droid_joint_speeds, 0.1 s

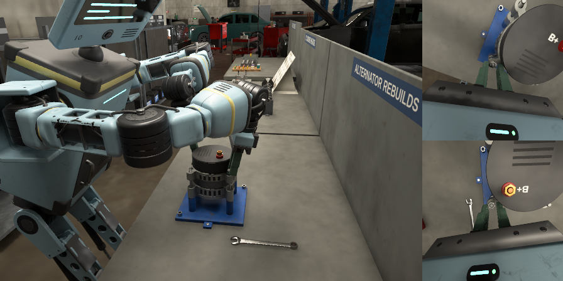R joints 115 24 -87 79 100 -102 -132, 527 -128 1000, -20 -3 -98, -16 99 0, 19. L joints 128 10 -98 111 90 -84 110, 402 -14 1000, 21 4 -98, 17 -99 0, 19. Torso joints 435. Base. Camera 568 -885 1397, -12 92 -38, 99 12 -2

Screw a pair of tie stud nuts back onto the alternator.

[-0.06, 0.17, 0.10, 0.11, 0.09, 0.14, 1.20, 1.00, -0.07, 0.18, 0.06, 0.17, -0.14, 0.14, -1.20, 1.00, 0.000, 0.000, 0.000, 0.00]
